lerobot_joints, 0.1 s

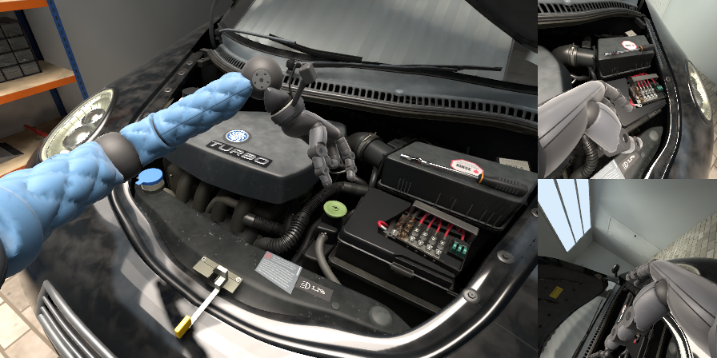R joints 47 5 -47 134 -11 -65 126, 517 71 501, 36 93 12, 93 -36 -3, 96, tips 17 -13 122, 29 106 124, 6 107 125, -18 107 121. L joints 44 67 -3 94 86 -78 58, 595 440 385, 12 -75 -65, -85 -42 33, 31, tips 17 -13 124, 26 -79 125, 6 -44 75, -13 -40 67. Torso joints 179. Camera 362 63 715, 21 75 -63, 97 -23 4
{"right_j1.pos": 47.2, "right_j2.pos": 5.3, "right_j3.pos": -47.2, "right_j4.pos": 134.2, "right_j5.pos": -11.3, "right_j6.pos": -64.8, "right_j7.pos": 126.2, "right_grip.pos": 100, "right_thumb_x.pos": 16.8, "right_thumb_y.pos": -12.7, "right_thumb_z.pos": 121.9, "right_index_x.pos": 29.1, "right_index_y.pos": 105.9, "right_index_z.pos": 123.5, "right_middle_x.pos": 5.6, "right_middle_y.pos": 107.0, "right_middle_z.pos": 124.6, "right_ring_x.pos": -18.0, "right_ring_y.pos": 106.8, "right_ring_z.pos": 121.1, "left_j1.pos": 44.3, "left_j2.pos": 66.7, "left_j3.pos": -2.5, "left_j4.pos": 94.3, "left_j5.pos": 86.2, "left_j6.pos": -77.6, "left_j7.pos": 57.8, "left_grip.pos": 33, "left_thumb_x.pos": 16.9, "left_thumb_y.pos": -13.5, "left_thumb_z.pos": 123.7, "left_index_x.pos": 26.5, "left_index_y.pos": -79.0, "left_index_z.pos": 124.8, "left_middle_x.pos": 5.6, "left_middle_y.pos": -43.9, "left_middle_z.pos": 74.8, "left_ring_x.pos": -13.1, "left_ring_y.pos": -40.0, "left_ring_z.pos": 66.8, "t1.pos": 179.1}

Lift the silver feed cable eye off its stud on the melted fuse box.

{"right_j1.pos": 47.2, "right_j2.pos": 5.2, "right_j3.pos": -47.2, "right_j4.pos": 134.2, "right_j5.pos": -11.3, "right_j6.pos": -64.8, "right_j7.pos": 126.2, "right_grip.pos": 100, "right_thumb_x.pos": 16.8, "right_thumb_y.pos": -12.7, "right_thumb_z.pos": 121.9, "right_index_x.pos": 29.1, "right_index_y.pos": 105.9, "right_index_z.pos": 123.5, "right_middle_x.pos": 5.6, "right_middle_y.pos": 107.0, "right_middle_z.pos": 124.6, "right_ring_x.pos": -18.0, "right_ring_y.pos": 106.8, "right_ring_z.pos": 121.1, "left_j1.pos": 43.5, "left_j2.pos": 67.2, "left_j3.pos": -1.5, "left_j4.pos": 94.4, "left_j5.pos": 87.2, "left_j6.pos": -77.7, "left_j7.pos": 57.5, "left_grip.pos": 33, "left_thumb_x.pos": 17.0, "left_thumb_y.pos": -13.0, "left_thumb_z.pos": 123.6, "left_index_x.pos": 26.4, "left_index_y.pos": -79.1, "left_index_z.pos": 124.8, "left_middle_x.pos": 5.6, "left_middle_y.pos": -43.7, "left_middle_z.pos": 75.0, "left_ring_x.pos": -13.3, "left_ring_y.pos": -40.3, "left_ring_z.pos": 66.1, "t1.pos": 179.0}
